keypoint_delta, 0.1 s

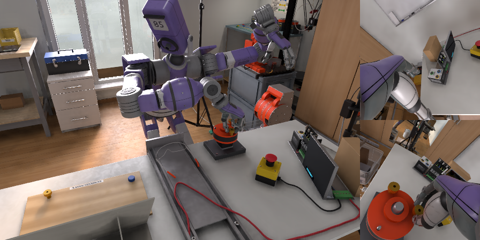R 207 556 880, -1 100 0, 100 1 7, 19, tips 15 29 124, 24 63 125, 7 64 125, -10 40 63. L 427 353 1104, 0 100 0, -69 0 72, 96, tips 15 12 123, 21 -106 124, 4 -106 125, -13 -107 122. Base. Camera 688, -1 50 87, 100 1 0

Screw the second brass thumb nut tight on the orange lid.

R500500500516500511483500487t502513496i499494498m499494498r500500498 L500500500 B500500500
